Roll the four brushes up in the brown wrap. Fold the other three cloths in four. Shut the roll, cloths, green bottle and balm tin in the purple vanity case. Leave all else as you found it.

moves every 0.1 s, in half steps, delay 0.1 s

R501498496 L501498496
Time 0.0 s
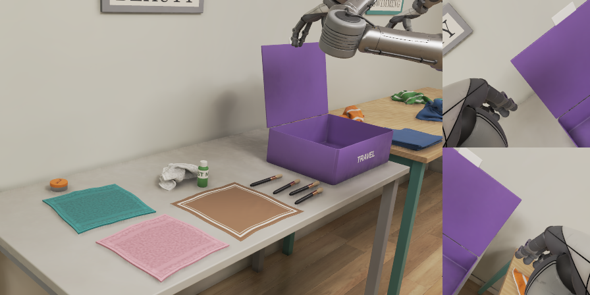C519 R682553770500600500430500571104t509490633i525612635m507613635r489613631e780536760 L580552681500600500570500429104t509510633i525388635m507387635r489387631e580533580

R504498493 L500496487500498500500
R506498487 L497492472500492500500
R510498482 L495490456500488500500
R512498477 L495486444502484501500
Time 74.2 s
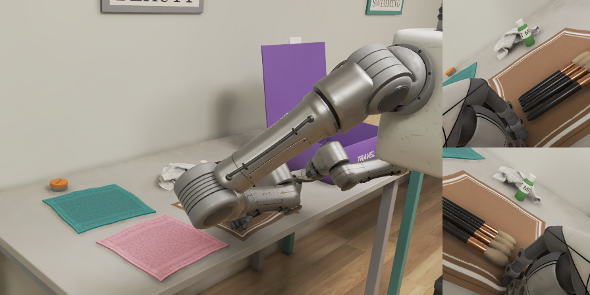C519 R561671609491600498430495571000t520554630i528557635m506552632r489552631e667621621 L524668571501599511570508429001t517458635i525441635m506441635r489440631e498605471

Rt501515492 L503500499503500503500t499506500i500494500m500494500r500494500
Rt501515492i495482492 L503500499503500503500t500502500i500498500m500498500r500498500
R502500501t501516492 Lt499504500i500496500m500496500r500496500
Rt501516492 L503500499t499506500i500494500m500494500r500494500
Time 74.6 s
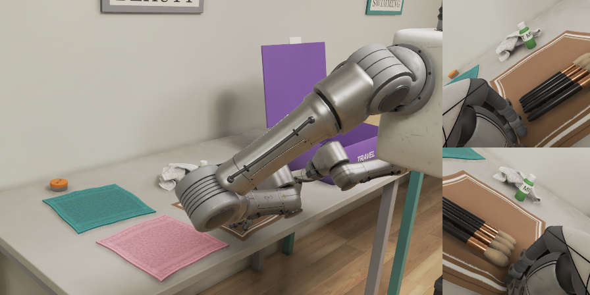C519 R561670609490600498430495571000t519554630i524560636m506552632r489552631e667621621 L524668571499599513570510429010t516463634i525436635m506436635r489435631e499606470

Rt501516492 L503502499t499509500i500491500m500491500r500491500
Rt501516492 L503506499t499508500i500492500m500492500r500492500
Rt501516492 L501508498
Rt501516492 L501510498
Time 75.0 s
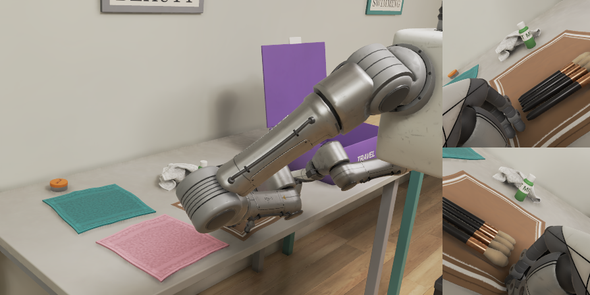C519 R561670609490600498430495571000t519554630i524560636m506552632r489552631e668621621 L524669571499599513570510429029t515472634i525427635m506426635r489426631e500606470

Rt501516492 L501508498
Rt501516492 L503508499
Rt501516492
Rt501516492i498480492 Lt500502500
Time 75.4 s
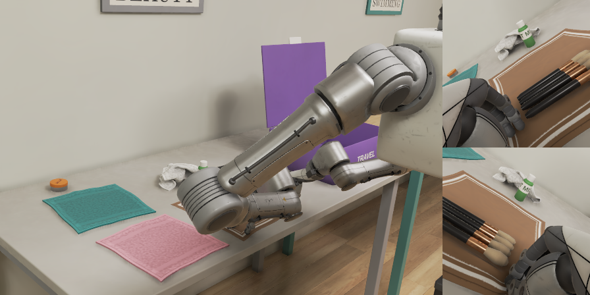C519 R561670609490600498430495571000t519554630i524561636m506552632r489552631e667621621 L524670571499599513570510429029t515471634i525426635m506426635r489425631e500606470

Rt501516492 L500506500
Rt501516492 L500506500501500503500
Rt501516492 Lt499503501
Rt501516492i493484493
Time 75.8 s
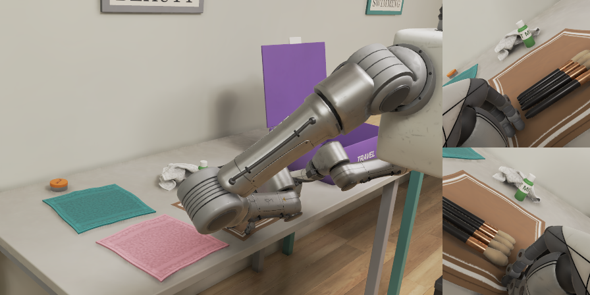C519 R561671609491600498430495571000t520554630i528558636m506552632r489552631e667621621 L524670571498599513570511429030t515473634i525426635m506426635r489425631e500607470

Rt501516492 Lt500500501m500501500r500501500
Rt501516492 Lt500497500i500502500r500504500
Rt501516492i496481492 Lt500501500i500500501r500501500
Rt501516492 Lt500499500i500501500r500502500
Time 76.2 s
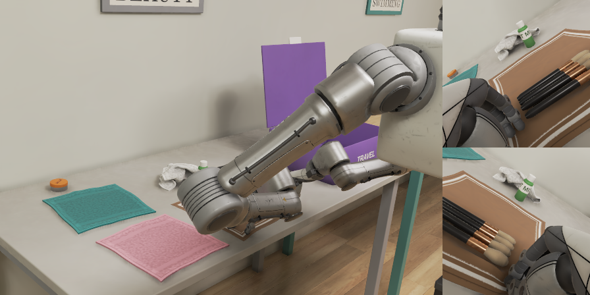C519 R561670609490600498430495571000t519554631i524561637m506552632r489552631e667621621 L524670571498599513570511429028t515471634i525427635m506427635r489428631e500607470

Rt501516491 L497506501t501491498i499504499m500503499r500504500
Rt501517491i499479491 Lt500499501i500501500m500501501r500499500
Rt501517491 L500506500t500497500i500503500m500501500r500502500
Rt501516492 Lt499505502i501499501r500498500
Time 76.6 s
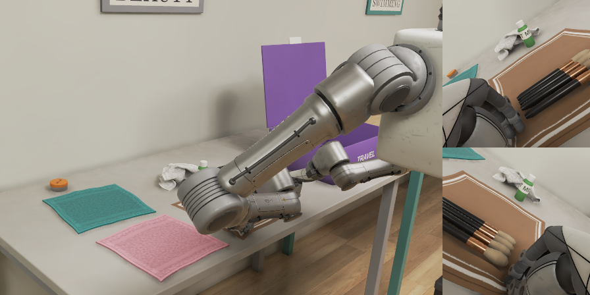C519 R561671609491600498430495571000t520555630i530555635m506552632r489552631e667621621 L524670571498599513570511429021t516466633i525429635m506428635r489429631e500607470

Rt501515493i492486494 Lr500501500
Rt501515492r500499500 Lt499500500i500502499m500502500r500504500
Rt501515492m500498499 L500504500t499503501i500502500m500500501r500501500
Rt501515492i493484492 Li500501500r500501500
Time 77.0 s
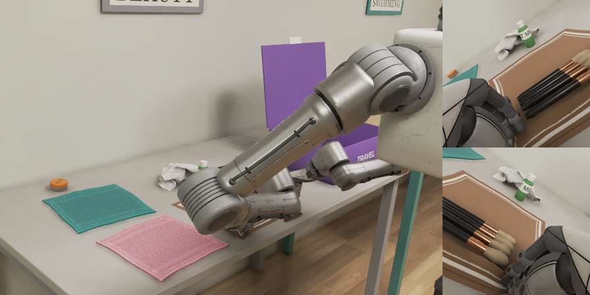C519 R561671609490600498430495571000t520555630i528558636m506552632r489551631e667621621 L524670571498599513570511429020t516466633i525431635m506429635r489431631e500607470

Rt501515492i494483492 Lt500494499i499505499m500501499r500503500
Rt501515492 L500506500t500502501i500501500m500502500r500501500
Rt501515492i495480492 Lt500499501i500502500m500505500r500502500
Rt501514492i493482492 L498504499t500498500i500502500m500502500r500503500
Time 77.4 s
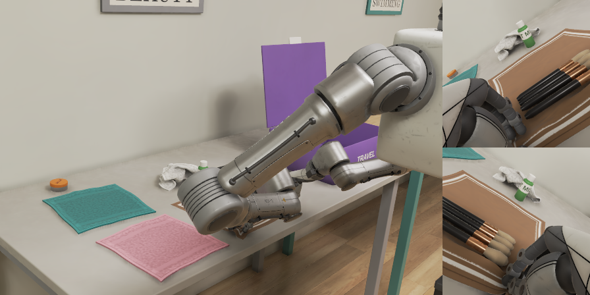C519 R561670609490600498430495571000t520556630i526560637m507552632r489551631e667621621 L524670572498599513570511429015t516463633i525433635m506432636r489433631e500607470

Rt501515492 Lt501486496i499509497m500505498r500504500
Rt501515492i497479491 Lt502479492i498513495m500506497r500504500
Rt501516492 Lt502480492i499512496m500507498r500503500
Rt501516492 L499498502t501486494
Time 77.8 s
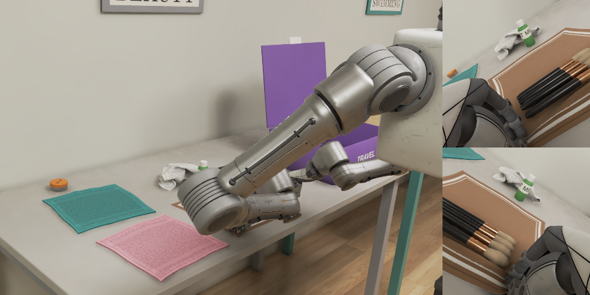C519 R561670609490600498430495571000t520555630i527559636m506551632r489551631e668621621 L523671572498599513570511429000t518453631i524439633m506438633r489437631e500607470

Rt501515493 Lt500487494r500502500
Rt501515492i494482492 Lt501485493i498512496m500503499r500502500
Rt501515492 L500500500t501486494m500503499r500502500
R501500498t501515492 Lt501485494i498513496m500504499r500502500
Rt501514492 L500500500t501483493i498513495r500502500
Rt501514492 Lt501483493i497514495m500504499r500502500
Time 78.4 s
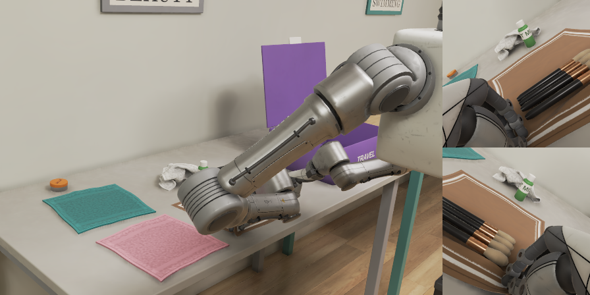C519 R561671609491600498430495571000t520556630i529558636m507552632r489551631e667621621 L523671572498599514570511429000t518452631i525440634m506441633r489441631e500607471

Rt501514492 L500500500t501482492r500502500
Rt501514493 Lt501482492i497515495m500504499
Rt501514493 Lt501482491i498515494m500505498r500502500
Rt501514493 Lt501481491i498516494
Rt501515492 L500502500t502480491
Rt501515492 Lt502480491r500501500
Rt501515492 Lt502480491i496514494m499505498
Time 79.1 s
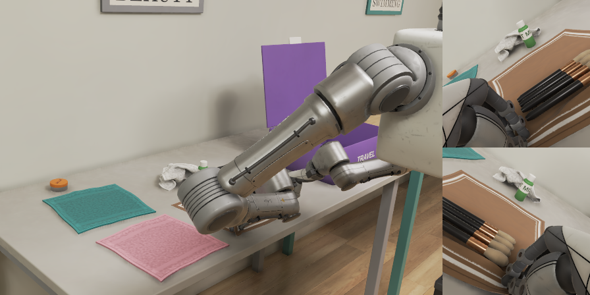C519 R561671609490600498430495571000t520556630i528558636m507552632r489551631e667621621 L523670572498599514570511429000t518451632i526441635m506441634r489444632e500607471

Rt501514492 L501502498t502480491m499506498r500501500
Rt501514492 Lt502480491
R500496500t501514493 L501498498t502480491i496515494r500501500
R500492500t501514493 L499494497t502480491
R499488502t501514493 L498490499t502480490i496516493r500501500
R499484502t501515492 L499486502t502480490m500506497r500501500e489490507
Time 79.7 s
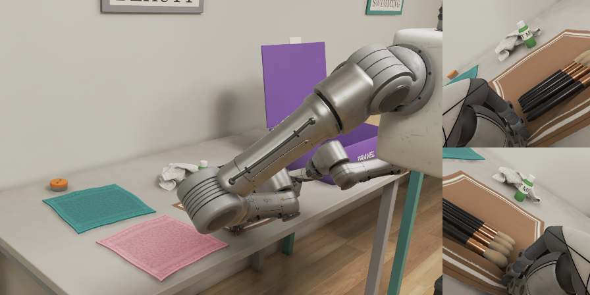C519 R560669609491600498430495571000t520556630i528558636m507552632r489551631e667621621 L522670572498599514570511429000t518451632i526441636m506442634r489445632e500606471

R497484501t501515492 L499482502t502480490
R497484503t501514492m499498499 L499482502t502480490
R494482504499500497500t501514492 L496482505497500497500t502480490
R494482506497500495500t501514493 L493482508494500494500t502480490
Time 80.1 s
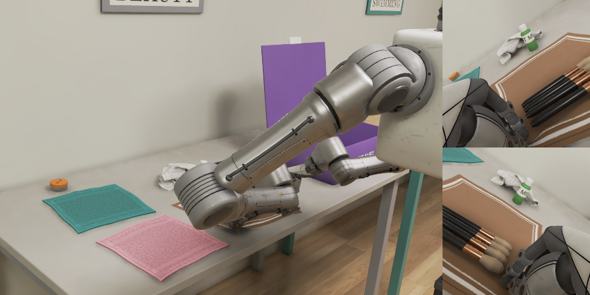C519 R560666610491600497430496571000t520556630i529558636m506551632r489551631e666620622 L522666573499599513570510429000t518451632i526441636m506442634r489446632e498604472

R490482511492500491500t501514493r500504500 L490482511490500491500t502480490
R487482515489500490500t501514493e470478526 L487480513487500487500t502480490
R485480514487500487500t501514493 L485480514484500484500t502480490
R487482513487500487500t500508496i494486494m501500501 L485482514482500484500t502480490
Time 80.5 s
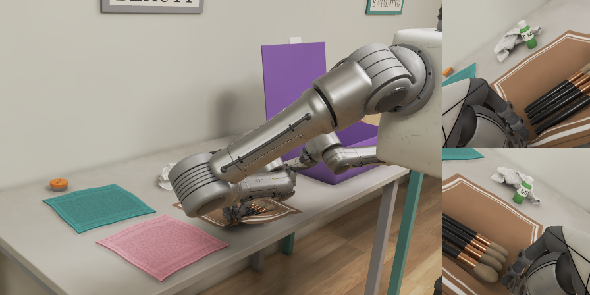C519 R557663613498599490430506571000t520556630i529558636m506551632r489555631e660616627 L519663576508600504570497429000t519451632i526441636m506442634r489446632e493599477

R490484511489500490500t500499500i495491497m501503502 L487486513486500485500t502480490
R491488508492500491500t498491502i497496499m501505503 L491486510489500488500t502480490
R496492505496500494500t498491502i498496499 L494490504494500494500t502480490
Ri499496499 Lt502480490
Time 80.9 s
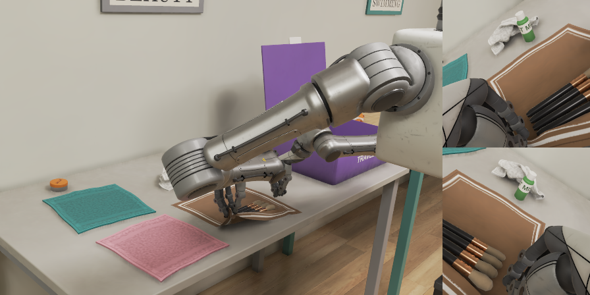C519 R555660615505599484431515571000t519552630i527559637m506552633r489555631e656614630 L517660578516599495569485429000t519451632i526441636m506442634r489446632e490594481

R503498499m500504502 Lt502480490
Rt499494502 Lt502480490
Ri499498500 Lt502480490
R503500497503500503500t499493502i500499500m500505502r500501500 Lt502480490
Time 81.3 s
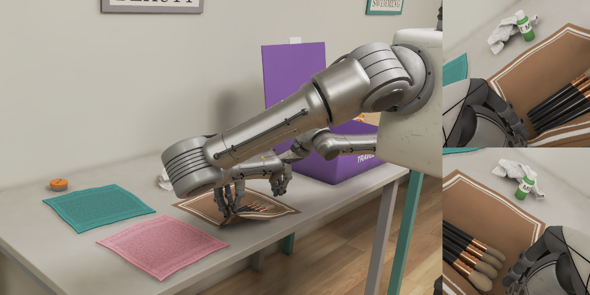C519 R555660615505599484431515571000t519550631i527558637m506553634r489555631e656614630 L517660578516599495569485429000t519451632i526441636m506442634r489446632e490594481

R506500496505500504500t498491502i500502501m500506502r500504500 Lt502480490
R509502492506500506500t498488501i501507500m500508501r500508500 Lt502480490
R509502492506500506500t499494501i500506500m500503500r500504500 L503498499t502480490
R511502493508500509500t499495501i499507500m500504500r500505500 Lt502480490
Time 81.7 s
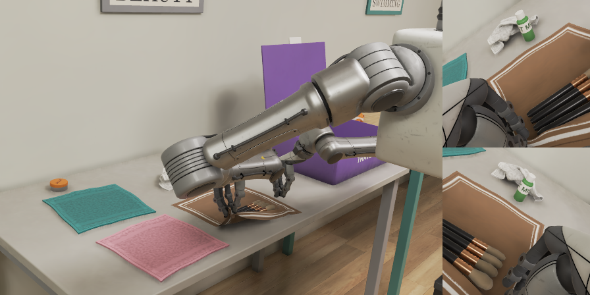C519 R556661614501599488430510571006t517538633i526559637m506561635r488561631e659615628 L517660578516599495569485429000t519451632i526441636m506442634r489446632e490594481

R511504493508500509500t500499501i500507500 Lt502480490
R511506491508500509500t499496500i500508499m500505500r500506500 Lt502480490
R511506491508500509500t500501500i501505499m500501500r500501500 Lt502480490
R511508491510500509500t500498500i500505498m500503500r500503500 Lt502480490
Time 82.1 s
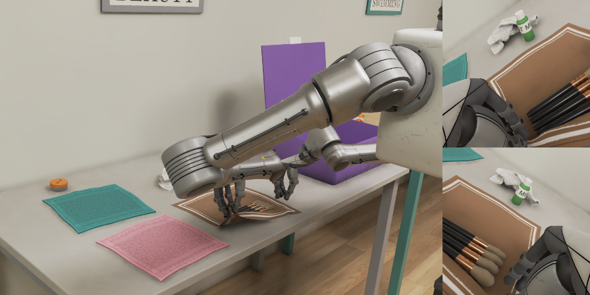C519 R558662612495600493430501571013t516535634i525564637m506565635r488566631e663617626 L517660578516599495569485429000t519451632i526441636m506442634r489446632e490594481

R511508493510500509500i500502499m500501500r500501500 Lt502480490
R511508491508500507500t499496501i499504499m500505500r500504500 Lt502480490
R511508493506500506500t500499501i499501500m500502500r500502500 Lt502480490
R509508492504500506500t499496500i500504500m500505500r500504500 Lt502480490
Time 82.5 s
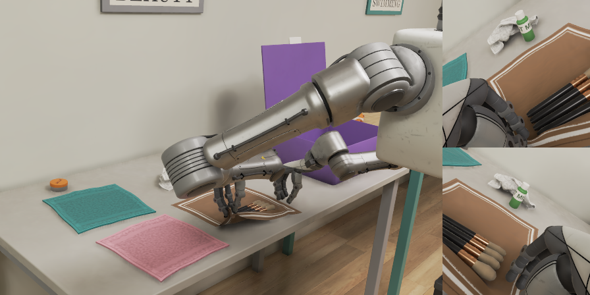C519 R560664611489599500430493571019t516533634i525568635m506568635r488569631e667619623 L517660578516599495569485429000t519451632i526441636m506442634r489446632e490594481

R506508494504500506500t500499500i500501500m500501500r500501500 Lt502480490
R503508497t499496500i500504500m500504500r500504500e504500499 Lt502480490
R503510499t499494500i500507500m500506500r500507500e501498503 Lt502480490
R503512499502500501500t499494500m500506500 Lt502480490
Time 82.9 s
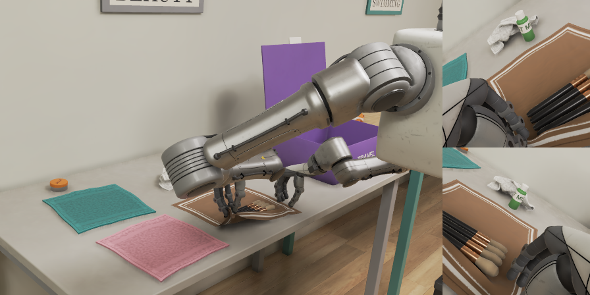C519 R560666611487599502430490571027t515529634i525572636m506573635r488573631e668620622 L517660578516599495569485429000t519451632i526441636m506442634r489446632e490594481

R503512499 Lt502480490
R503512499 Lt502480490
R503514499 Lt502480490
R501512498 Lt502480490
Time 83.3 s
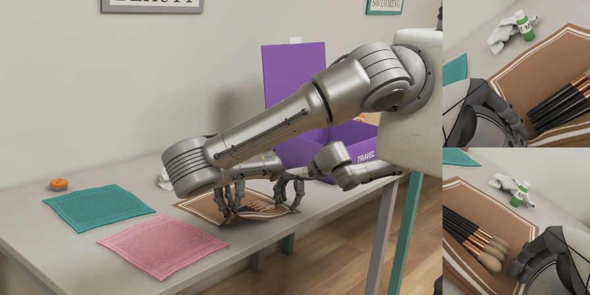C519 R561669611487599502430489571035t514525634i525576636m506576635r488577631e669621620 L517660578516599495569485429000t519451632i526441636m506442634r489446632e490594481

R501508498 Lt502480490
R501506498 Lt502480490
Rt500499500 Lt502480490
R500506500 Lt502480490
Lt502480490
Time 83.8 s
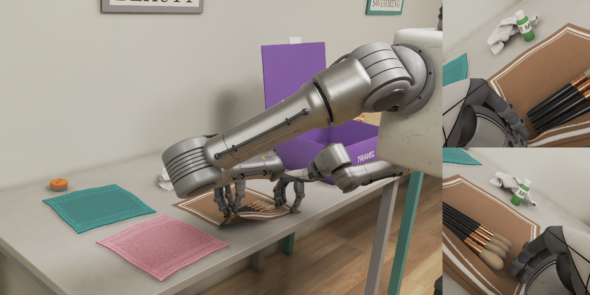C519 R561670611487599502430489571034t515526634i525576636m506576635r488577631e669621620 L518660577516599495569485429000t519451632i526441636m506442634r489446632e490594481

Ri500499500r500499500 Lt502480490
Rt500500501 Lt502480490
Ri500498500m500499500 Lt502480490
Rt500502500i500498500r500497500 Lt502480490
R500506500t501510498i499493499m500496499r500493500 Lt502480490
Rt501516496i499490498m500494499 Lt502480490
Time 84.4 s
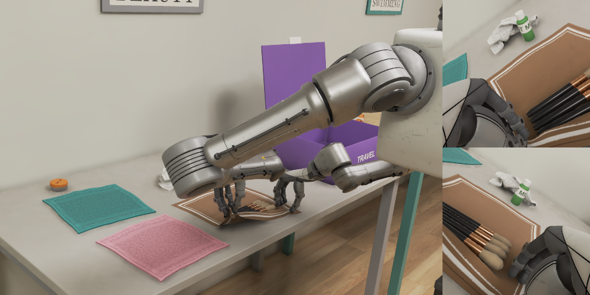C519 R560670611487599502430490571029t515528634i525573635m506575635r488573631e669621620 L518660578516599495569485429000t519451632i526441636m506442634r489446632e490594481

Rt501515497r500495500 Lt502480490
Rt500509497i500495498m500496499r500497500 Lt502480490
R500498500t499501500i500499500m500498500r500497500 Lt502480490
Rt498496502i500501501r500497500 Lt502480490
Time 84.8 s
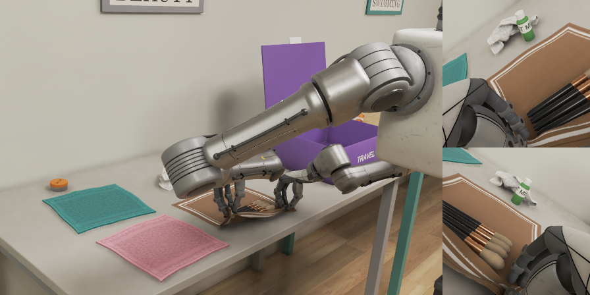C519 R560671611487599502430489571009t517542631i524565634m506569634r488567631e669621620 L517660578516599495569485429000t519451632i526441636m506442634r489446632e490594481

Rt498495502 Lt502480490
Rt499496502r500498500 Lt502480490
R500500500t499501500i500498500m500498500r500498500 Lt502480490
Rt499502500i500497500r500498500 Lt502480490
Rt500509497i500494498m500496499r500498500 Lt502480490
R499500502t501515495i499491497m500494498r500498500 Lt502480490
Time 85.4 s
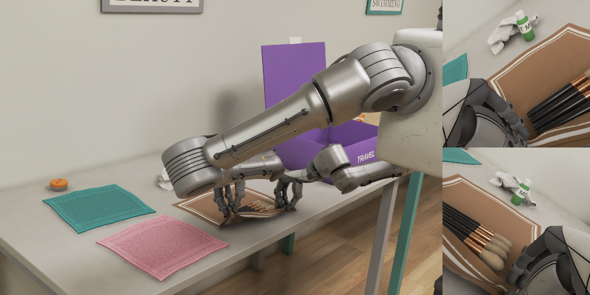C519 R560671611487599502430489571007t517542632i524562634m506566634r488564631e669621620 L517660578516599495569485429000t519451632i526441636m506442634r489446632e490594481

R499500502t501518493i499490496m500493498r500498500 Lt502480490
Rt500514494i499492497 Lt502480490
Rt500511495i499492497m500496499r500498500 Lt502480490
R500500500t500512495i499490497m500496499r500498500 Lt502480490
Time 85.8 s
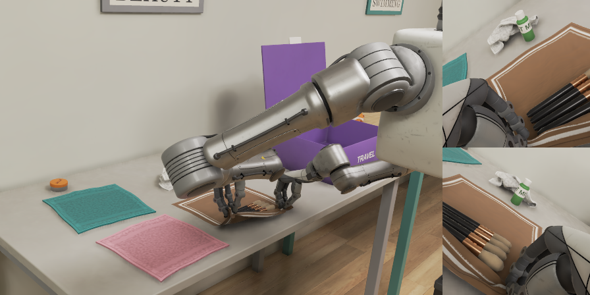C519 R560671612487599502430489571000t519550629i524559633m506561633r489561631e668621620 L517660578516599495569485429000t519451632i526441636m506442634r489446632e490594481

Rt500512495r500498500 Lt502480490
Rt500513494i498489496m500496499r500498500 Lt502480490
R500498500t500513494i498488495m500495499r500497500 Lt502480490
Rt500513494 Lt502480490
Rt500513494i498487495 Lt502480490
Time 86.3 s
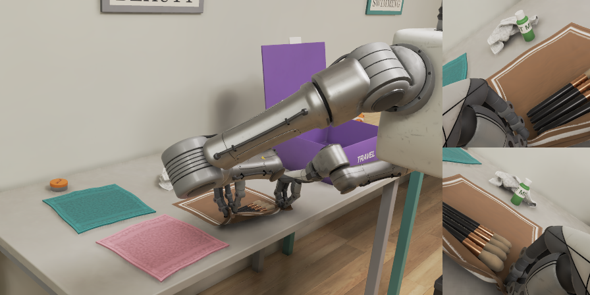C519 R559671612487599502430489571000t519551629i525559634m506558633r489558631e668621620 L517660578516599495569485429000t519451632i526441636m506442634r489446632e490594481

Rt500514494r500499500 Lt502480490
Rt500514494 Lt502480490
R502500501t501514494m500496499r500499500 Lt502480490
Rt501514493i497486494r500499500 Lt502480490
Rt501515493r500499500 Lt502480490
Rt501515493i497485494m499496498r500499500 Lt502480490
Rt501515493 Lt502480490
Rt501515493 Lt502480490
R501496498t501515493m500496498r500499500 Lt502480490
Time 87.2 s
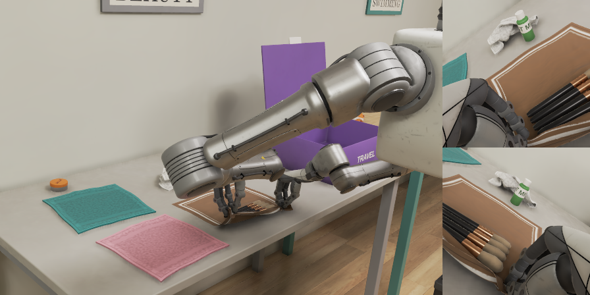C519 R559671612487599502430489571000t519551630i524560635m506557633r489555631e668621620 L517660578516599495569485429000t519451632i526441636m506442634r489446632e490594481

R500492500t501515493 Lt502480490
R499488502t501515493 Lt502480490
R499486502t501515493 Lt502480490
R499484502t501516493 Lt502480490
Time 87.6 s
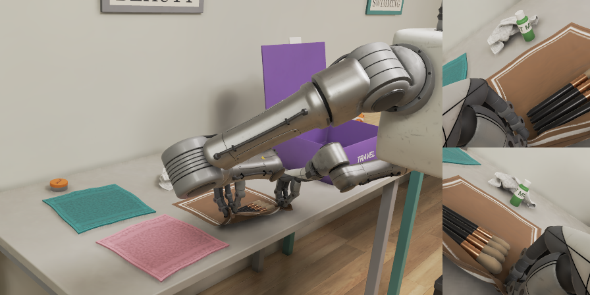C519 R559669612487599502430489571000t519552630i524560635m506556633r489555631e668621621 L517660578516599495569485429000t519451632i526441636m506442634r489446632e490594481

R497482501t501516493e492492512 Lt502480490
R497482503499500497500t501516492m500496498 Lt502480490
R494482504496500494500t501516492i498483493 L500498500498500499500t502480490
R493480508490500491500t501516492m500495498 Lt502480490
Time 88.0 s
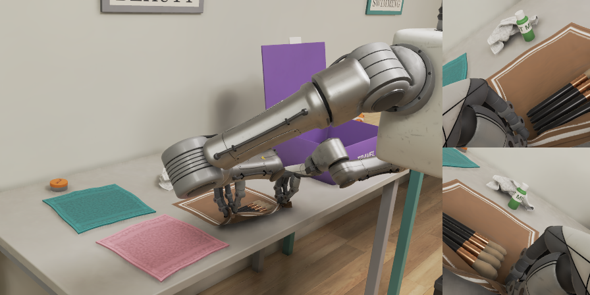C519 R558666613488599502430490571000t519552631i524560635m506556633r489555631e666619623 L517660578516599495569485429000t519451632i526441636m506442634r489446632e490594481

R491480510485500487500t501516492 L499496502499500497500t502480490
R490478511482500484500t501516492r500499500 L499496502499500497500t502480490
R488480511481500481500t501516492 L497496503497500497500t502480490
R487484513481500481500t501516492 L497496503497500497500t502480490
